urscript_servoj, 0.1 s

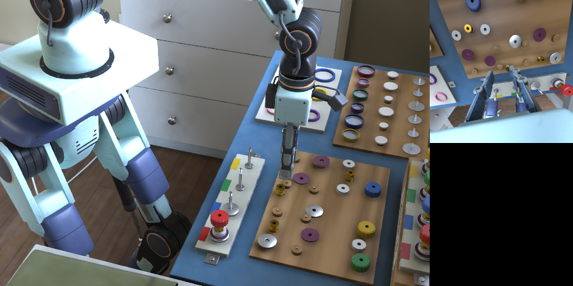R joints -10 34 9 111 -8 35 -2, 466 132 77, -1 0 -100, 44 -90 0, 43. Torso joints 373. Base. Camera 949 -699 873, -49 61 -62, 78 63 0
servoj([-0.1682, 0.6010, 0.1530, 1.9451, -0.1455, 0.6101, -0.0435])
rq_move(176)
set_torso([0.373])
set_base([0.000, 0.000, 0.0000])

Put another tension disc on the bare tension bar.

servoj([-0.2196, 0.6588, 0.1553, 1.8902, -0.1588, 0.6003, -0.0186])
